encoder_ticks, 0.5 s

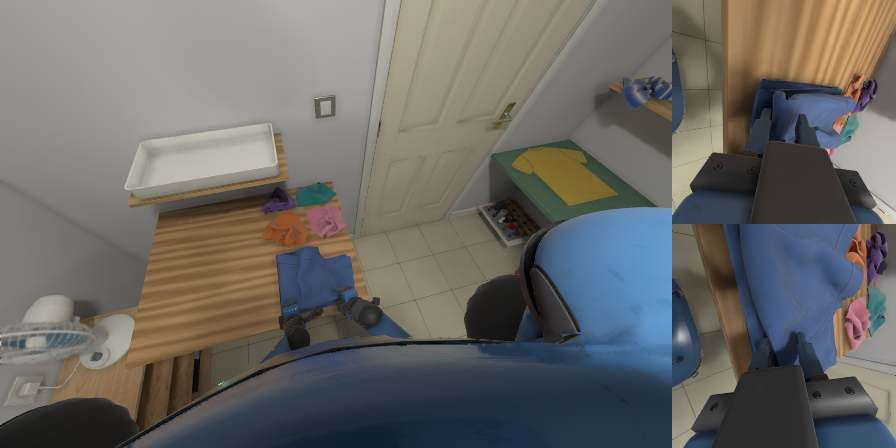R joints -28 -31 103 -4 -29 -66, 337 -88 823, 62 29 -73, 76 0 64, 36. L joints -52 -24 100 -41 -61 160, 337 95 822, 64 11 -76, 77 0 64, 36. Torso joints 787. Base. Camera 99 -18 1700, 53 -14 -84, -26 -97 0
1731,1694,3219,2006,1719,1297,36,1457,1773,3189,1587,1351,3864,36,787,0,0,2048

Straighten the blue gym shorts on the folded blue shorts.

1693,1665,3309,1944,1608,1413,36,1450,1745,3282,1653,1298,3770,36,787,0,0,2048
